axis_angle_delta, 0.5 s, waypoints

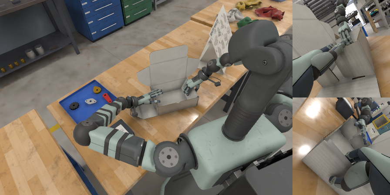R 443 -114 42, 1 7 -100, 14 99 7, 26, tips 12 20 104, 18 58 104, 3 60 104, -11 59 102. L 453 113 30, -18 -54 -82, -36 81 -46, 40, tips 58 -75 72, 28 -123 78, 5 -132 82, -18 -124 78. Base. Camera -117 311 814, 62 -17 -76, -34 -94 -7

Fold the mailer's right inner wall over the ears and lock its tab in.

right position: 0.1 -0.5 -0.5; rotation: -0.99 0.11 0.13 2.5; gripper: 0.0; thumb: 0.3 3.6 -1.5; index: -0.1 -2.3 -0.8; middle: 0.0 -1.4 -0.3; ring: 0.0 -0.8 -0.1
left position: -0.3 0.1 -1.2; rotation: 0.54 0.81 0.21 2.0; gripper: 4.9; thumb: 0.3 0.9 0.6; index: 0.0 0.0 0.0; middle: 0.0 0.0 0.0; ring: -0.5 0.3 0.4
base: 0.0 0.0 0.0
